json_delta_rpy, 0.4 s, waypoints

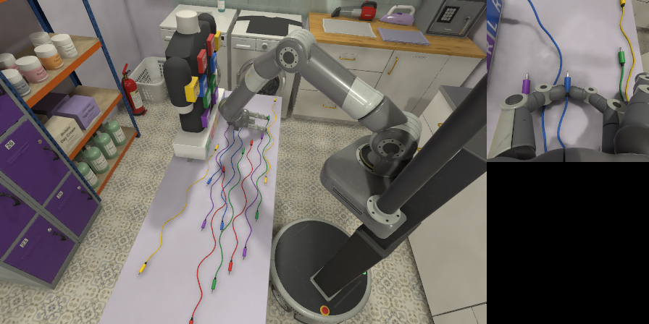R 705 84 15, 35 -52 -78, -70 -69 15, 4, tips 0 -16 158, 30 120 161, 0 12 161, -30 118 163. Base. Camera -99 689 887, 51 -39 -76, -58 -82 3

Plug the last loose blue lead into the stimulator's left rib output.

{"arm": {"position": {"x": 26.8, "y": -9.1, "z": 31.1}, "rotation": {"roll": -2.0, "pitch": 5.1, "yaw": 17.7}, "grip": 0.00, "thumb": {"thumb_x": 0.0, "thumb_y": 7.5, "thumb_z": -4.0}, "index": {"index_x": 0.0, "index_y": -10.5, "index_z": 7.0}, "middle": {"middle_x": 0.0, "middle_y": -12.5, "middle_z": -7.0}, "ring": {"ring_x": 0.0, "ring_y": -5.7, "ring_z": 3.9}}}
